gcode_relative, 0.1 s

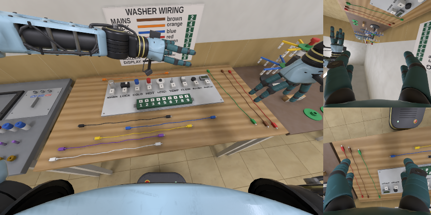R 395 -417 263, 0 0 -100, 0 100 0, 112, tips 19 -66 131, 19 66 131, -19 66 131, -19 -66 131. L 529 -69 354, 37 -88 -31, 89 43 -16, 112, tips 19 66 131, 19 -66 131, -19 -66 131, -19 66 131. Base. Camera 126 -1 562, 58 0 -81, -1 -100 0

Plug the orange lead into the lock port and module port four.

T2 G91 G1 X2.8 Y-4.3 Z2.7 A-3.3 B10.2 C6.6 S111.7
